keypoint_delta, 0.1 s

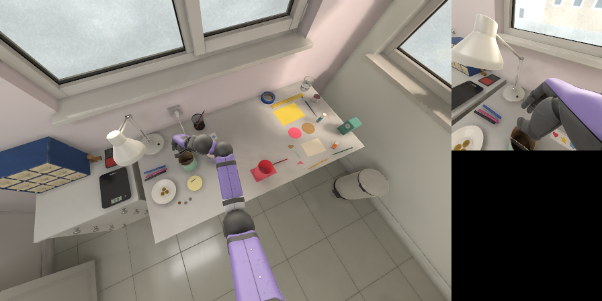R -241 673 288, -42 88 -21, -52 -5 85, 18, tips 15 31 122, 21 64 123, 4 64 123, -12 65 120, -28 66 108. Base. Camera 968, 0 92 40, 100 0 0

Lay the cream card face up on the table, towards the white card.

R500505500498500504502500496t500500501i500500500m500500500r500500500l500501500
